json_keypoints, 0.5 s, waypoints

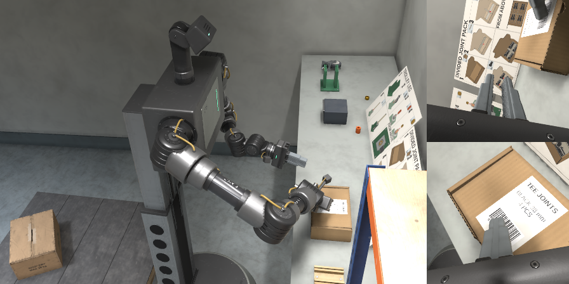R 533 25 81, 23 60 -76, 93 -36 0, 0. L 445 163 156, 97 -17 -17, -17 -1 -98, 14. Base. Camera 529 -1276 1394, -24 75 -62, 97 24 -7
{"right": {"points": [505.2, -47.8, 172.0, 523.7, 28.3, 80.5, 542.3, 21.2, 80.5]}, "left": {"points": [328.8, 183.7, 176.6, 442.4, 163.2, 139.6, 448.3, 163.7, 173.2]}, "base": [0.0, 0.0, 0.000]}

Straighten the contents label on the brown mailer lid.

{"right": {"points": [504.4, -73.3, 209.4, 503.6, 9.2, 117.3, 559.7, -12.2, 117.2]}, "left": {"points": [329.0, 183.8, 176.4, 439.3, 162.9, 120.7, 451.8, 164.0, 191.8]}}
